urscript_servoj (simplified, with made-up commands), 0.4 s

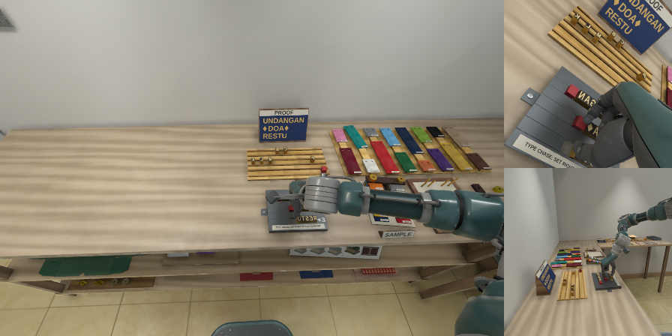R joints 63 59 -94 124 32 -68 80, 440 -152 52, -13 0 -99, 99 -1 -13, 15, tips 15 26 124, 16 67 126, 6 45 70, -10 40 63, -21 39 58. Torso joints 736. Base. Camera 128 -8 651, 62 -3 -78, -5 -100 0
servoj([1.0975, 1.0230, -1.6417, 2.1598, 0.5611, -1.1861, 1.3888])
rq_move(216)
set_thumb([0.015, 0.026, 0.124])
set_index([0.016, 0.067, 0.126])
set_middle([0.006, 0.045, 0.070])
set_ring([-0.010, 0.040, 0.063])
set_little([-0.021, 0.039, 0.058])
set_torso([0.736])
set_base([0.000, 0.000, 0.0000])

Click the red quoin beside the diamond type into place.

servoj([1.0730, 1.0162, -1.6485, 2.1358, 0.5468, -1.1672, 1.3886])
rq_move(215)
set_index([0.015, 0.067, 0.126])
set_middle([0.006, 0.045, 0.073])
set_ring([-0.010, 0.040, 0.065])
set_little([-0.021, 0.039, 0.059])
set_base([0.000, 0.000, -0.0001])
